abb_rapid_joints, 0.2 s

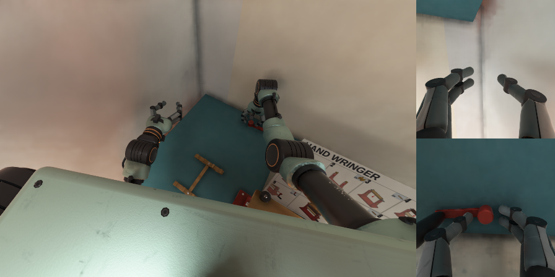R joints 46 -11 42 -8 -89 -64, 628 -127 25, 0 0 -100, 30 95 0, 46, tips 0 -32 146, 12 31 147, -12 31 147. L joints -27 3 136 1 -30 -91, 490 240 229, 98 -2 -19, 3 100 7, 42, tips 0 30 145, 12 -29 146, -12 -29 147. Torso joints 749. Base. Camera 118 13 692, 48 9 -87, 19 -98 0
T_ROB_R: MoveAbsJ [45.5,-11.1,42.4,-7.7,-88.5,-64.2], vmax, fine, tool0;
T_ROB_R: g_MoveTo 45.7;
T_ROB_R: Set_thumb [0.0,-31.6,145.6];
T_ROB_R: Set_index [11.5,31.3,146.8];
T_ROB_R: Set_middle [-11.5,31.1,146.9];
T_ROB_L: MoveAbsJ [-27.1,3.4,136.3,0.5,-30.1,-91.3], vmax, fine, tool0;
T_ROB_L: g_MoveTo 41.5;
T_ROB_L: Set_thumb [0.0,29.9,145.2];
T_ROB_L: Set_index [11.5,-28.8,146.4];
T_ROB_L: Set_middle [-11.5,-28.7,146.6];
Set_torso [748.7];
Set_base [0.0,0.0,0.0];

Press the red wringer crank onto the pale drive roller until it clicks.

T_ROB_R: MoveAbsJ [44.5,-11.3,43.9,-8.4,-88.7,-64.2], vmax, fine, tool0;
T_ROB_R: g_MoveTo 35.6;
T_ROB_R: Set_thumb [0.0,-26.6,145.6];
T_ROB_R: Set_index [11.5,26.3,146.8];
T_ROB_R: Set_middle [-11.5,26.2,146.9];
T_ROB_L: g_MoveTo 42.1;
T_ROB_L: Set_thumb [0.0,30.8,145.1];
T_ROB_L: Set_index [11.5,-28.9,146.4];
T_ROB_L: Set_middle [-11.5,-28.8,146.5];
